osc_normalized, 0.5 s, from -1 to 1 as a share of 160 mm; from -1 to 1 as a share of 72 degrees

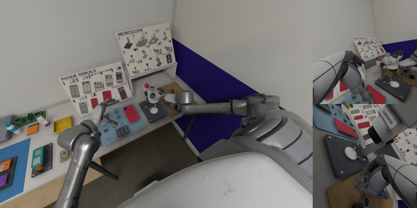R 581 -396 44, 23 -19 -95, 85 52 10, 22, tips 15 31 134, 26 69 135, 7 70 135, -11 44 67. L 552 -32 222, 19 -65 -73, -80 33 -50, 104, tips 9 10 133, 25 -112 135, 7 -113 135, -11 -113 131. Base. Head -29 50. Camera 121 -40 742, 56 -31 -77, -49 -87 0

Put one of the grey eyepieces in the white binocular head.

[0.016, -0.010, 0.204, 0.004, -0.012, -0.018, 0.86, 0.002, -0.002, 0.006, 0.000, 0.000, 0.000, 0.000, 0.000, 0.000, 0.000, 0.007, -0.023, 0.000, 0.000, 0.000, 0.000, 0.000, 0.000, -1.00, 0.000, 0.000, 0.000, 0.000, 0.000, 0.000, 0.000, 0.000, 0.000, 0.000, 0.000, 0.000, 0.000, 0.000, 0.000, 0.000, 0.000]
